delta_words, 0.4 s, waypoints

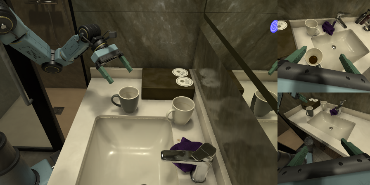R -439 337 156, 64 62 45, 66 -14 -74, 110. L -74 416 640, 60 64 -49, -59 -7 -81, 110. Camera 622, 0 62 78, 100 0 0

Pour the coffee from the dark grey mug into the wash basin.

R right 0 L right 11 down 28 away 10 tipaway 9 ccw 6 tipleft 9
